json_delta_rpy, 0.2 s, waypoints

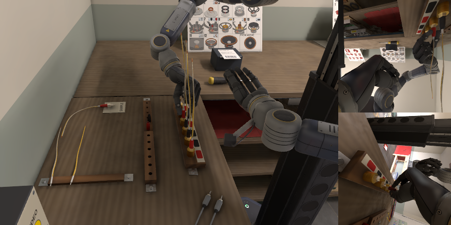R 309 -89 64, 27 74 -62, -94 34 0, 1, tips 14 35 124, 16 57 125, 7 44 68, -10 40 60, -21 40 54. L 199 -59 196, 34 -82 46, 48 57 66, 0, tips 15 -41 123, 22 -51 126, 4 -50 125, -12 -51 122, -27 -53 109. Base. Camera 466 542 493, -14 -82 -56, -99 15 3

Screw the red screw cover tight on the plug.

{"right": {"position": {"x": -1.6, "y": 0.6, "z": -1.3}, "rotation": {"roll": 0.0, "pitch": -0.2, "yaw": -24.0}, "grip": 0.00, "thumb": {"thumb_x": 2.1, "thumb_y": 7.1, "thumb_z": -1.9}, "index": {"index_x": 0.9, "index_y": -6.2, "index_z": -2.1}, "middle": {"middle_x": -0.2, "middle_y": 0.0, "middle_z": -2.2}, "ring": {"ring_x": 0.0, "ring_y": 1.1, "ring_z": -2.1}, "little": {"little_x": 0.1, "little_y": 0.7, "little_z": -1.8}}, "left": {"position": {"x": 0.4, "y": 0.1, "z": 0.0}, "rotation": {"roll": -0.1, "pitch": 0.1, "yaw": 0.1}, "thumb": {"thumb_x": 0.1, "thumb_y": -2.3, "thumb_z": -0.6}, "index": {"index_x": -0.9, "index_y": 3.1, "index_z": -1.1}, "middle": {"middle_x": 0.1, "middle_y": 0.5, "middle_z": -0.3}, "ring": {"ring_x": 0.0, "ring_y": -0.2, "ring_z": 0.0}, "little": {"little_x": 0.3, "little_y": -0.1, "little_z": -0.1}}, "base": {"forward": 0.1, "left": 0.0, "turn_left": 0.0}}
